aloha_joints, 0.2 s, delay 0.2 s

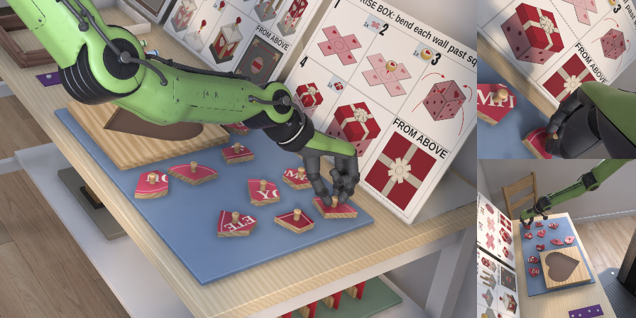R joints 12 34 54 -31 25, 494 -563 39, -1 -32 -95, 89 -44 14, 7, tips 15 35 125, 24 56 126, 6 57 126, -10 40 66. Torso joints 832. Base. Camera -519 -1012 795, 71 45 -54, 58 -81 9
[0.207, 0.596, 0.937, -0.548, 0.435, 0.07, 0.015, 0.035, 0.125, 0.024, 0.056, 0.126, 0.006, 0.057, 0.126, -0.010, 0.040, 0.066, 0.832, 0.000, 0.000, 0.000]

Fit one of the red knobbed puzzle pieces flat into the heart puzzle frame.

[0.211, 0.595, 0.936, -0.558, 0.452, 0.00, 0.015, 0.040, 0.123, 0.023, 0.053, 0.125, 0.006, 0.053, 0.124, -0.010, 0.040, 0.063, 0.832, 0.000, 0.000, 0.000]
